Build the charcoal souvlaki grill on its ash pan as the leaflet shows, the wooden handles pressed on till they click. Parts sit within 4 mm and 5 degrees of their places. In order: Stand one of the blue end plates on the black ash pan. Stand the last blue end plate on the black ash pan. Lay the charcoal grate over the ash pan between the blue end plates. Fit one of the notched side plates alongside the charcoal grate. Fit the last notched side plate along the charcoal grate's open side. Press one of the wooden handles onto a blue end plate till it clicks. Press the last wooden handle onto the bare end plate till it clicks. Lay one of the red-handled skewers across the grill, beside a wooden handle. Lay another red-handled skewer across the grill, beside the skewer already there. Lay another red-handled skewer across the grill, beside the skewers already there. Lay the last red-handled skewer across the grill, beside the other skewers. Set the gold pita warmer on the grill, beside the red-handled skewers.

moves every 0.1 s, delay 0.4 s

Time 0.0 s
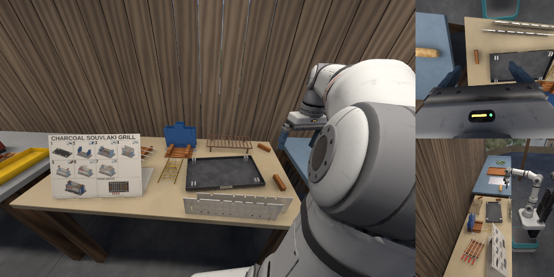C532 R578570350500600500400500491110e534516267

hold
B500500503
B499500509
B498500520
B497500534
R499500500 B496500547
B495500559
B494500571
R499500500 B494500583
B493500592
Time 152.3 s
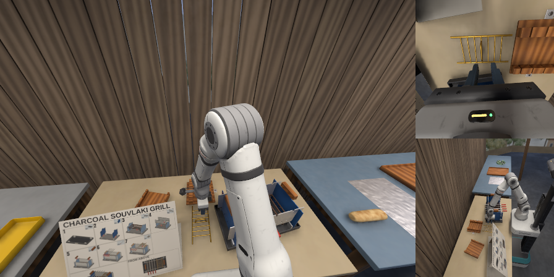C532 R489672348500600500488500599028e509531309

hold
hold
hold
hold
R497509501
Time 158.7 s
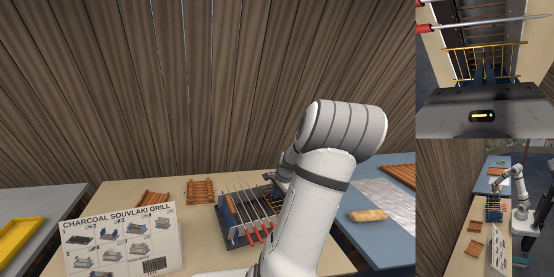C532 R583652358500600500476500597005e552526300

hold
R500500500500500500517
hold
hold
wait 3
R500499500
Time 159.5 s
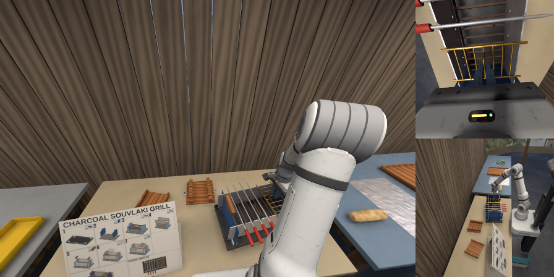C532 R583652358500600500476500597019e552526300

R500492499
R500483499500500500538
R500471499
R500462500
R500455501
R500452500
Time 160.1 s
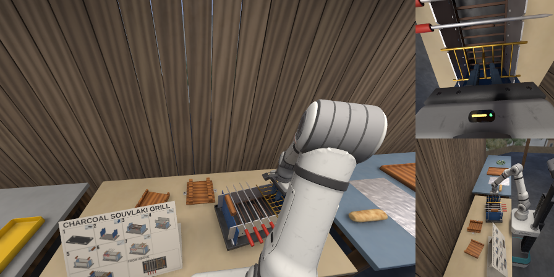C532 R583650357500600500476500597022e551525298

R500457500
R500467500
R500478500
R500486500
R500491500
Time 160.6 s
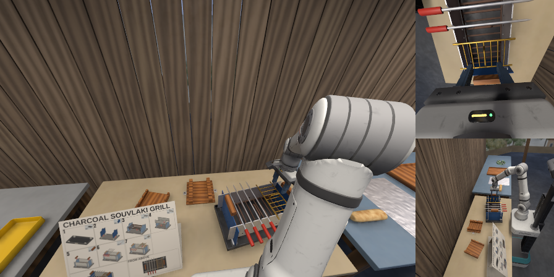C532 R583629357500600501476500597060e545520287

R500494500
hold
hold
hold
hold
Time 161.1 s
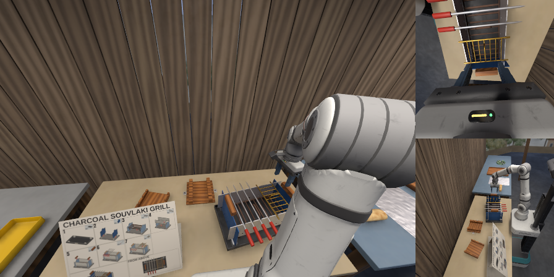C532 R583620357500600500476500597060e543519284

hold
hold
hold
hold
hold
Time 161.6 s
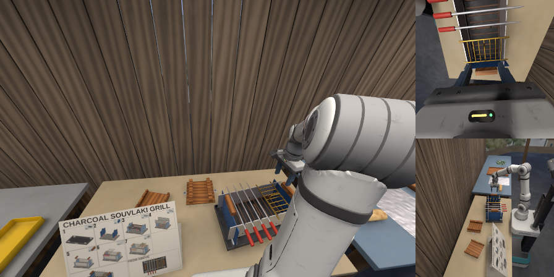C532 R583620357500600500476500597060e543519284

hold
hold
hold
hold
hold
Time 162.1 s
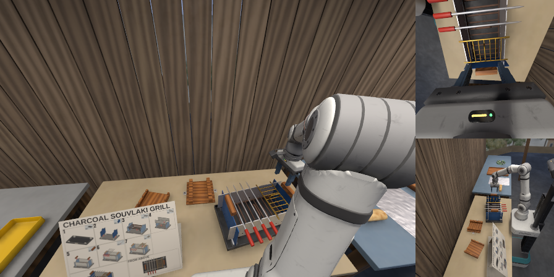C532 R583620357500600500476500597060e543519284

done
